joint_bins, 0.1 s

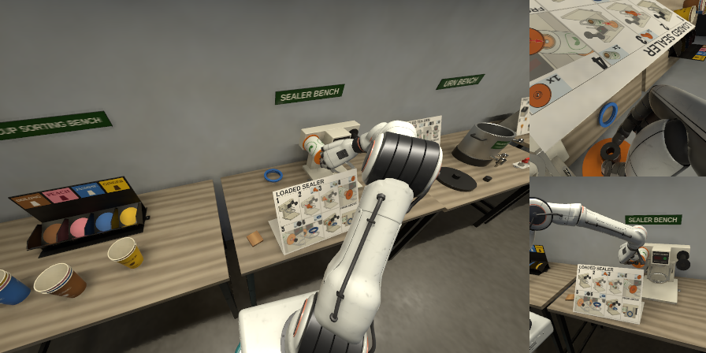R joints 41 33 82 30 76 151, 699 -328 253, 79 -15 -59, -11 92 -38, 14, tips 21 41 176, 22 90 178, 10 64 89, -14 60 79, -31 59 72. Torso joints 556. Base. Camera 23 137 829, 72 -15 -67, -21 -98 0

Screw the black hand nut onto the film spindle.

128 129 127 128 128 128 0 128 128 128 128 128 128 128 128 128 128 128 128 128 128 128 128 128 128 128
